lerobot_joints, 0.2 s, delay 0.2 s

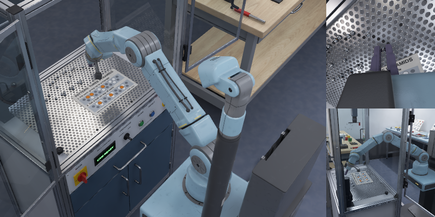R joints 11 55 0 71 -18 33 8, 768 -156 841, 41 -17 -89, -35 -94 1, 11. Torso joints 459. Base. Camera -320 782 2100, 41 -54 -73, -78 -63 3
{"j1.pos": 11.2, "j2.pos": 55.2, "j3.pos": 0.0, "j4.pos": 70.7, "j5.pos": -18.2, "j6.pos": 32.9, "j7.pos": 8.4, "grip.pos": 15, "t1.pos": 459.4, "forward.pos": 0.0, "left.pos": 0.0, "turn_left.pos": 0.0}

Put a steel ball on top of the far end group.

{"j1.pos": 11.6, "j2.pos": 51.6, "j3.pos": 7.0, "j4.pos": 76.4, "j5.pos": -19.4, "j6.pos": 30.9, "j7.pos": -0.3, "grip.pos": 11, "t1.pos": 459.3, "forward.pos": 0.0, "left.pos": 0.1, "turn_left.pos": 0.0}
